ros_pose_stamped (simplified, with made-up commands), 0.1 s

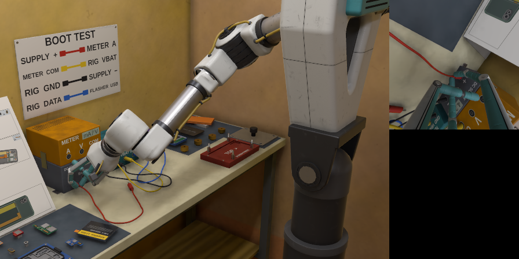R 681 36 31, 68 1 -73, 73 2 68, 33, tips 0 53 154, 7 0 199, -8 -2 199. Base. Camera -296 766 646, 57 -74 -36, -79 -62 1
pose: {position: {x: 0.6808, y: 0.0358, z: 0.0305}, orientation: {x: 0.649, y: 0.666, z: 0.263, w: 0.258}}
gripper: {position: 0.0332}
thumb: {thumb_x: 0.0000, thumb_y: 0.0535, thumb_z: 0.1542}
index: {index_x: 0.0074, index_y: 0.0005, index_z: 0.1986}
middle: {middle_x: -0.0078, middle_y: -0.0024, middle_z: 0.1990}
base: {forward: 0.0000, left: 0.0000, turn_left: 0.000}

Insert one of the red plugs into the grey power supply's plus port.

pose: {position: {x: 0.6784, y: 0.0349, z: 0.0294}, orientation: {x: 0.648, y: 0.664, z: 0.266, w: 0.261}}
gripper: {position: 0.0334}
thumb: {thumb_x: 0.0000, thumb_y: 0.0529, thumb_z: 0.1537}
index: {index_x: -0.0026, index_y: 0.0088, index_z: 0.1973}
middle: {middle_x: 0.0025, middle_y: 0.0065, middle_z: 0.1983}
base: {forward: 0.0001, left: 0.0000, turn_left: 0.000}
